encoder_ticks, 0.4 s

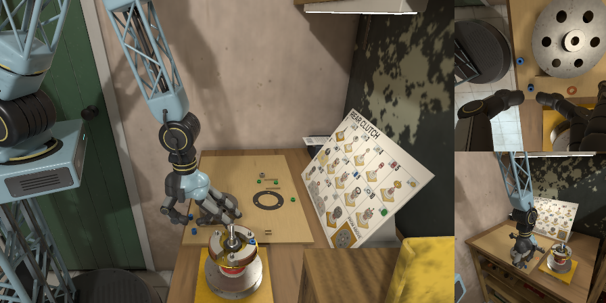R joints 35 30 2 135 -4 14 -1, 438 -246 48, 1 0 -100, 88 -48 1, 19, tips 0 -23 158, 30 125 157, 0 20 160, -30 125 157. Torso joints 530. Camera 329 -831 570, 31 83 -46, 93 -37 -4
2447,2393,2073,3582,2002,2212,2041,19,0,-23,158,30,125,157,0,20,160,-30,125,157,530

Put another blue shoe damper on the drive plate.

2447,2396,2074,3582,2001,2210,2040,19,0,-23,158,30,125,157,0,20,160,-30,126,156,530
